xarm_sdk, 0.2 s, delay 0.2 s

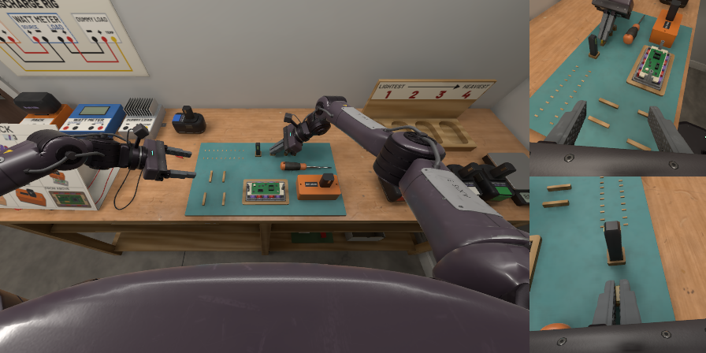R 627 -35 920, 0 72 -70, 100 0 0, 5. L 472 233 1041, 27 -74 -61, -94 -34 0, 73. Base. Head 0 58. Camera 125 2 1528, 53 0 -85, 0 -100 0
right.set_servo_cartesian([626.9, -34.6, 919.9, -180.0, -45.9, 89.7])
right.set_gripper_position(37)
left.set_servo_cartesian([472.1, 233.2, 1041.2, -179.9, -52.1, -69.9])
left.set_gripper_position(564)
base.move(0.0, 0.0, 0.0)
head.move(-0.2, 58.0)

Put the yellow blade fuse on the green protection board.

right.set_servo_cartesian([624.4, -33.7, 933.7, -180.0, -45.9, 89.7])
right.set_gripper_position(0)
left.set_servo_cartesian([472.0, 233.1, 1041.1, -179.9, -52.1, -69.9])
base.move(0.1, -0.1, 0.0)
head.move(-0.3, 57.9)
